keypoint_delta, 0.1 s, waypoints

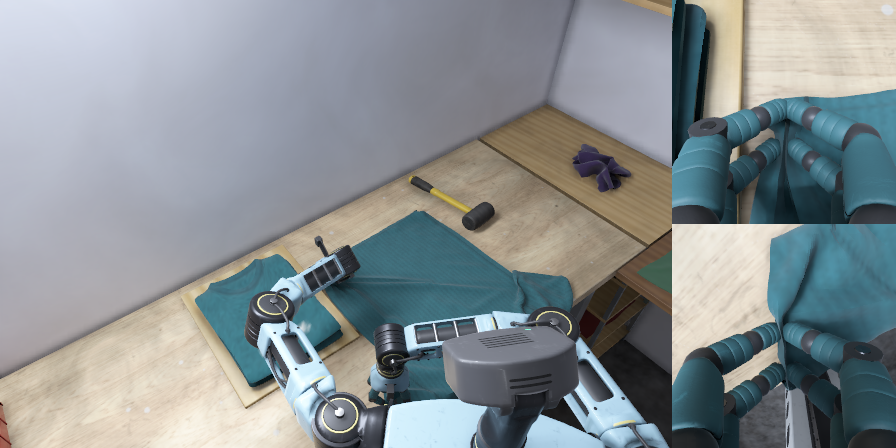R 69 1120 553, 0 100 0, 100 0 -5, 0, tips 18 -9 129, 19 7 129, -19 8 129, -19 -6 129. L -94 1144 957, -30 79 54, 85 -4 53, 0, tips 19 7 128, 19 -3 127, -19 -9 129, -19 10 130. Base. Camera 2049, -3 71 71, 100 5 0

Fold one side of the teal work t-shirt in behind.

R499500500502501500502500500t500518490i500472482m500470480r500528481 L500497500499500500499500500t500501503i500497504m500496502r500504502 B500500500
